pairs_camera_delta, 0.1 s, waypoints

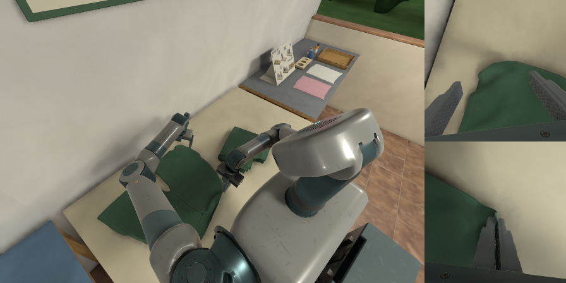R 65 251 1009, -14 68 72, 74 55 -38, 3. L -190 9 1143, -14 40 91, 97 25 3, 109. Base. Camera 955, 5 -66 -75

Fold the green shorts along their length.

R: position x=+0 y=+1 z=+0 rotation rx=+0.0 ry=+0.2 rz=-0.2 grip=-3 | L: position x=-2 y=+14 z=+16 rotation rx=-0.3 ry=+0.1 rz=+0.0
